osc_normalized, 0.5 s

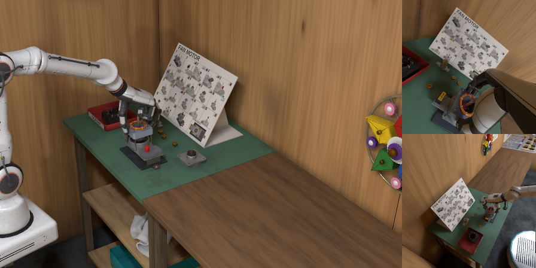R 627 15 116, 2 0 -100, 98 -17 2, 76, tips 21 16 177, 34 113 178, 9 113 178, -15 61 79, -31 59 72. Camera -601 -1577 1217, 61 62 -49, 72 -69 2

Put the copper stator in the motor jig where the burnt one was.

[-0.003, -0.002, -0.073, 0.000, 0.000, 0.000, 0.11, 0.000, 0.000, 0.000, 0.000, 0.000, 0.000, 0.000, 0.000, 0.000, 0.000, 0.000, 0.000, 0.000, 0.000, 0.000]
